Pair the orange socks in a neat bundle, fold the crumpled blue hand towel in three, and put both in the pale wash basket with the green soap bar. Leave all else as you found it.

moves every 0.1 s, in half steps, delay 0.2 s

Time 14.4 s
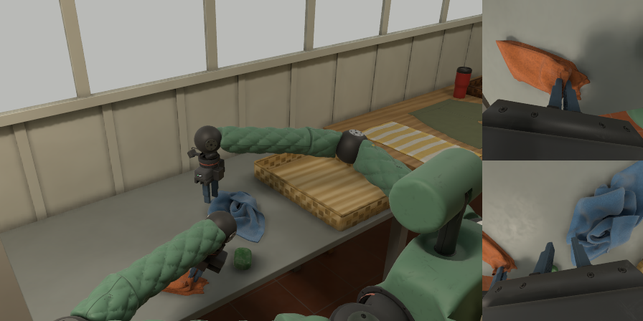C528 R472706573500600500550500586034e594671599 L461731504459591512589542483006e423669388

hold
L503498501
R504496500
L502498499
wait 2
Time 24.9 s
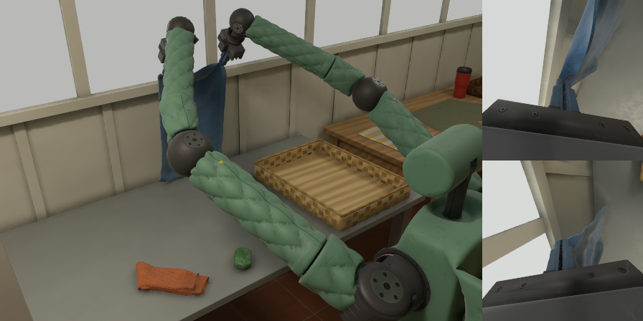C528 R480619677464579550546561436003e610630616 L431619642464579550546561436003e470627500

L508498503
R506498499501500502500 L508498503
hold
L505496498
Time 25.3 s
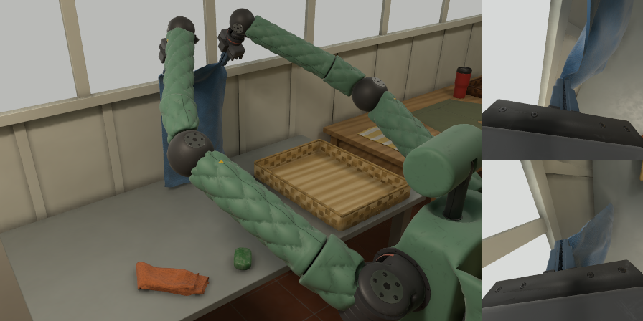C528 R480619677464579550546561436003e610630616 L432619642464579550546561436003e470627500

L505496498
hold
hold
hold
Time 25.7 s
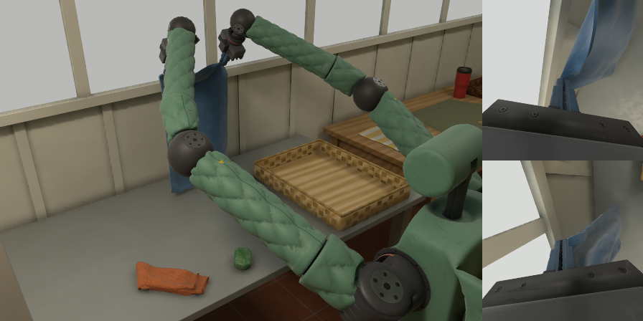C528 R480619677464579550546562436003e610630616 L432619642464579550546561436003e470627500

hold
hold
hold
hold
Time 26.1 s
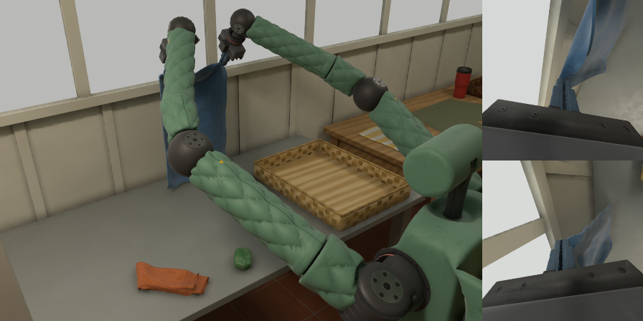C528 R480619677464579550546562436003e611630616 L432619642464579550546561436003e470627500

hold
hold
hold
hold
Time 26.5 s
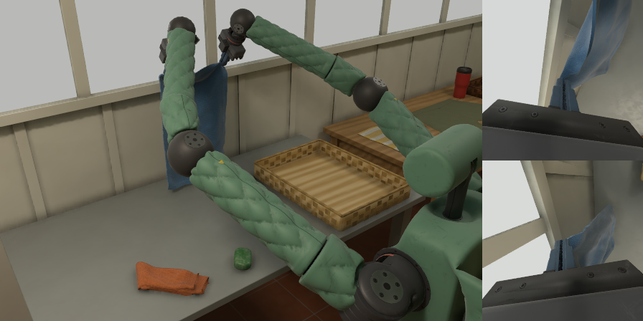C528 R480619677464579550546562436003e611630616 L432619642464579550546561436003e470627500

hold
hold
hold
hold
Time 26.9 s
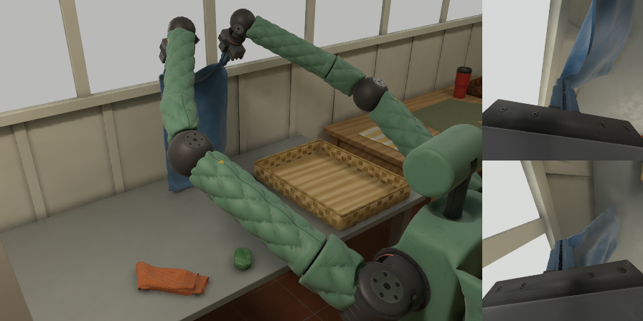C528 R480619677464579550546562436003e611630616 L432619642464579550546561436003e470627500

hold
hold
hold
hold
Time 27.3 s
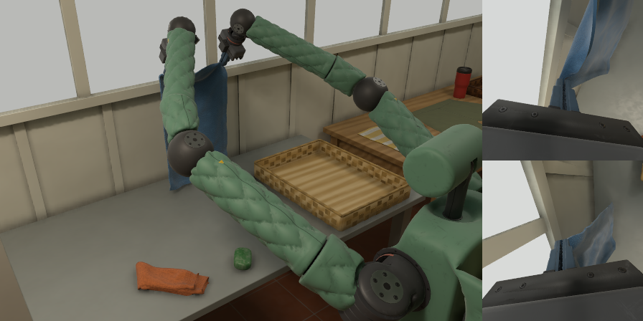C528 R480619677464579550546562436003e611630616 L432619642464579550546561436003e470627500

hold
hold
hold
hold
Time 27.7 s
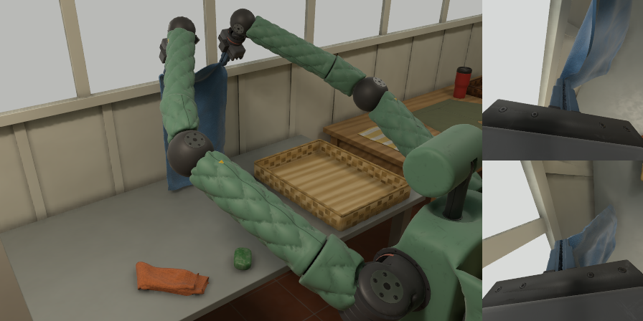C528 R480619677464579550546562436003e611630616 L432619642464579550546561436003e470627500

hold
hold
hold
hold
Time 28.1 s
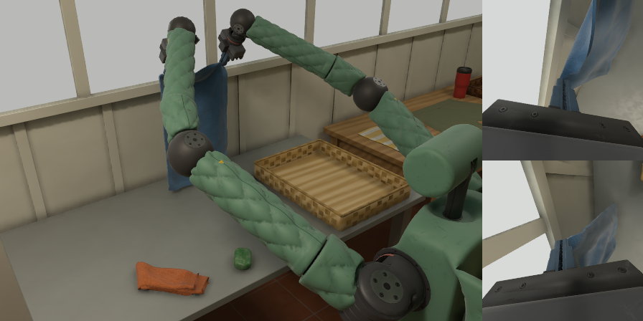C528 R480619677464579550546562436003e611630616 L432619642464579550546561436003e470627500

hold
hold
hold
hold
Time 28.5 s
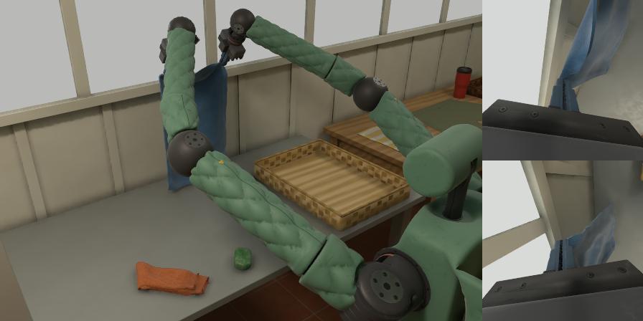C528 R480619677464579550546562436003e611630616 L432619642464579550546561436003e470627500

hold
hold
hold
hold
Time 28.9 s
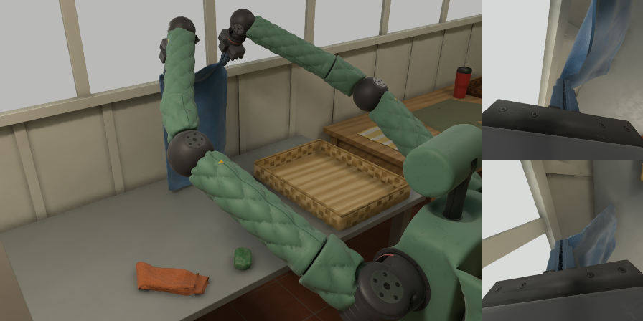C528 R480619677464579550546562436003e611630616 L432619642464579550546561436003e470627500

hold
hold
R536522464491500495500 L524522456493500494500
R566548428484500490500e551530540 L542548413487498491500e453522445
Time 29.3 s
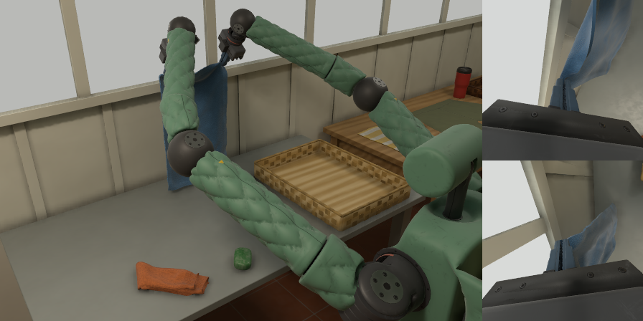C528 R480619677464579550546562436003e611630616 L432619642464579550546561436003e470627500

R580564415481500487500e565536547 L550564394483498488500e445530428
R577570412481500487500e554540541 L557568397483500486500e454534437
R570580418482500489500e549548539 L555580409483500488500e458540447
R564588423483500488500e543552536 L552588417484500490500e462542449
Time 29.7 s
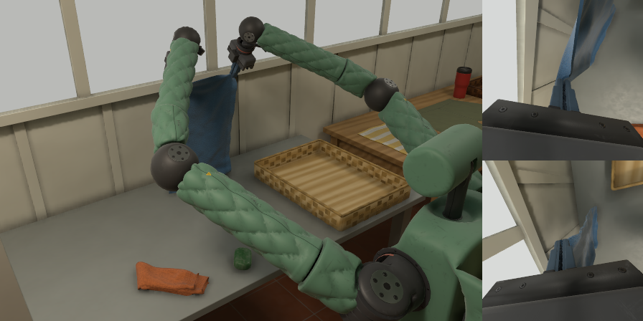C528 R492629663469585543550553431003e622634624 L440629626469585543550553431003e461630487

R561592426484500490500e540552535 L554592421484500490500e463544453
R558592425486500489500e536554532 L555590422484500490500e469544457
R560592424487500491500e535554528 L557594422485500491500e470546459
R560592424487502491500e533556524 L557594422487500491500e472546462
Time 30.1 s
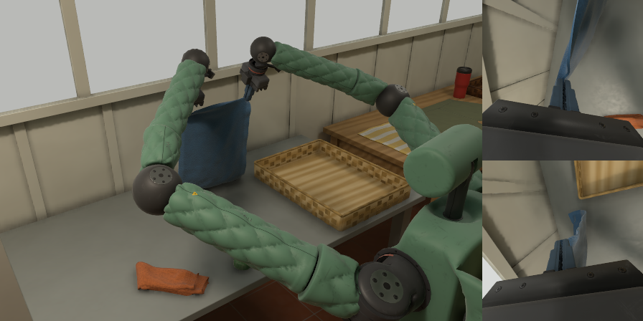C528 R505648648475591534553542427003e635642632 L451648609475591534553542427003e453636472

R562594423484502490500e530556523 L556594420487500491500e475544459
R559594423484500490500e527556521 L557594422485500491500e476544462
R558592425484500490500e526554519 L557592422484500490500e481544467
R561594422486500489500e525554517 L557594422484500490500e481544467
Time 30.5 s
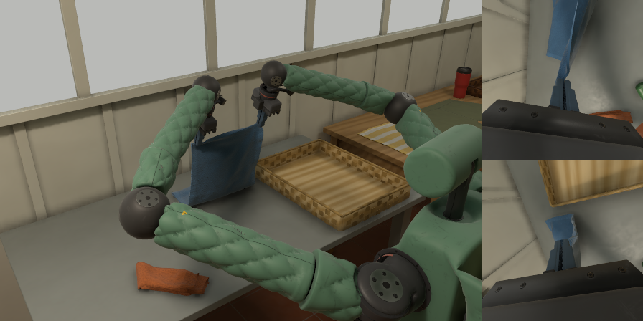C528 R516667632481595526555532423003e644652637 L462667593481594527555533424003e447644460

R559590423487500491500e525554515 L555590422487500491500e482542466
R560584420487500491500e522552514 L558586421487500491500e487536466
R560576424486500489500e520546511 L558578421485500491500
R560568424486500489500 L557568422485500491500
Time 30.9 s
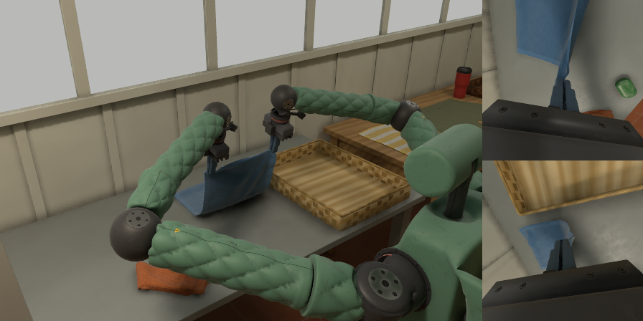C528 R527686616487598517557522421003e651661641 L474686578487598518557522421003e443652451

R558562425487500491500 L556560424488500492500
R557554423488500492500 L555554422488498492500
R557544423488500492500 L556546424488500492500e493520470
R559540423490502492500 L557540422488500492500
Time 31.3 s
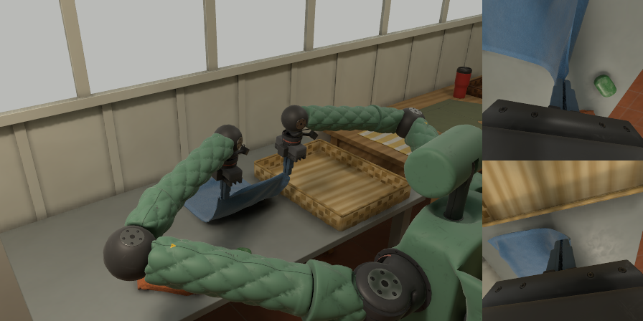C528 R539700601493599509559511420003e656669643 L485700562493599510558512420003e441658442

R559536423490500492500e510518502 L558534421488500492500
R555530429490500492500e508520503 L552532426490500493500
R536516453e503516503 L534520454493500494500
R516506482 L515506480
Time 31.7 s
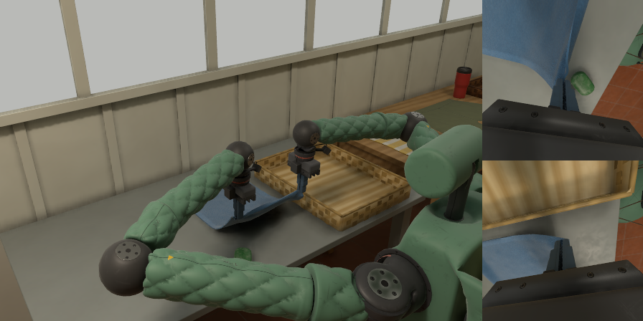C528 R550708585498600502559503419003e660673643 L497709547498600503559503419003e440662435

hold
hold
hold
hold
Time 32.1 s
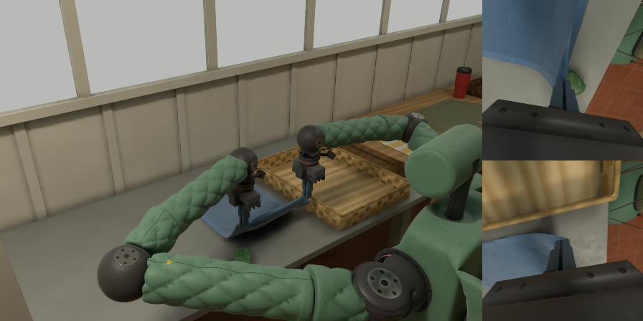C528 R553710581500600500559500419003e660674644 L499711543500600501559500419003e440663432

hold
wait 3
R481500535491500495500 L478496534492500497500
R456502568484502490500 L453498570483500492500
R442506590480502485500 L438502592479502488500e503502593
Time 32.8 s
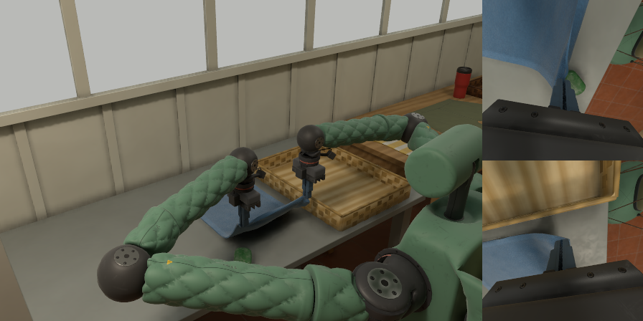C528 R553710581500600500559500419003e660674644 L499711543500600501559500419003e440663432

R443508587480502485500 L440504586479502488500e506502590
R448508579481502487500e456512496 L445504578482502489500e507506589
R452512573483502488500e460486494 L451510571482502490500e510508590
R456520568483502488500e457486493 L454518567482500490500
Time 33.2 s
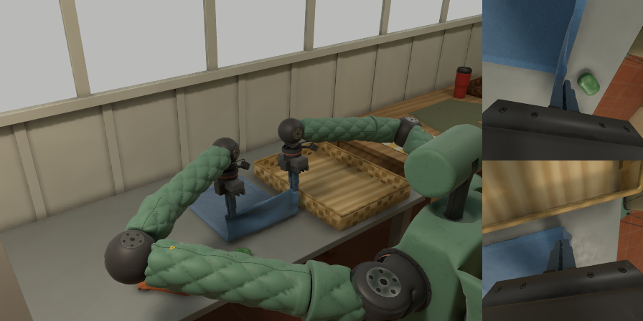C528 R542711596509599487557484419003e655679643 L488711558509599488557485419003e440663447

R460526567484500490500e448508493 L457526564484500490500
R465536558484500490500e448516493 L460534558484500490500
R468542554484500490500e448502491 L462542552484500490500
R470544549486500489500e449508490 L466544546485500491500
